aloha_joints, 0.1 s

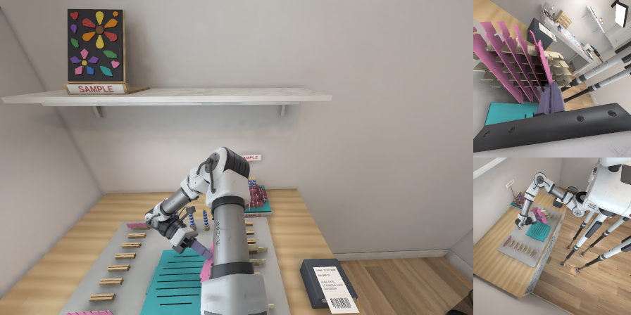R joints 3 114 -135 102 -49 113 138, 559 78 119, -45 -83 -34, -63 3 78, 1. Torso joints 674. Base. Camera 261 -3 652, 87 -3 -49, -4 -100 0
[0.047, 1.995, -2.348, 1.776, -0.850, 1.971, 2.412, 0.01, 0.674, 0.000, 0.000, 0.000]

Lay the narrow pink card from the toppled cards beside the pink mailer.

[0.050, 2.026, -2.323, 1.840, -0.901, 1.931, 2.404, 0.00, 0.674, 0.000, 0.000, 0.000]
